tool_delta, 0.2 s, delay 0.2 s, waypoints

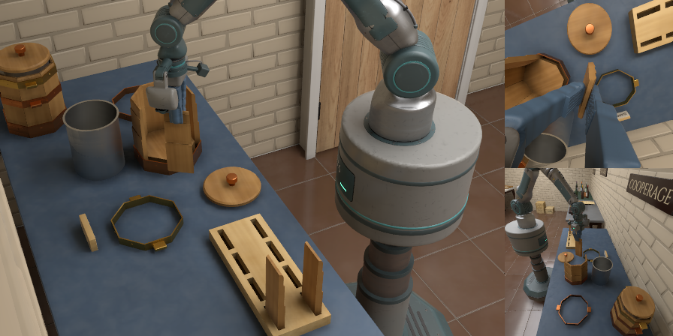R -192 1002 1428, 0 100 -2, -18 -2 -98, 8. Base. Camera 1247, 0 63 77, 100 1 0

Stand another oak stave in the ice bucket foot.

R419432515501500511492 B500500500
